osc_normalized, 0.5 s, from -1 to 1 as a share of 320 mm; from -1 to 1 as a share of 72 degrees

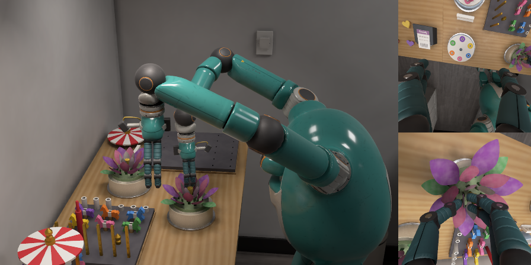R 429 -60 130, -3 17 -99, -16 97 17, 8, tips 0 -13 146, 12 12 147, -12 13 147. L 489 375 440, 0 1 -100, 0 -100 -1, 126, tips 0 75 145, 12 -74 147, -12 -74 147. Base. Camera 344 1600 1148, 2 -89 -45, -100 -2 -2

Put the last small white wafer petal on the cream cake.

[0.001, -0.004, 0.066, -0.007, -0.002, 0.000, 0.87, 0.000, -0.001, -0.003, 0.000, 0.000, 0.000, 0.000, -0.005, -0.003, 0.000, 0.000, 0.000, 0.000, 0.000, 0.000, -1.00, 0.000, 0.000, 0.000, 0.000, 0.000, 0.000, 0.000, 0.000, 0.000, 0.000, 0.000, 0.000]
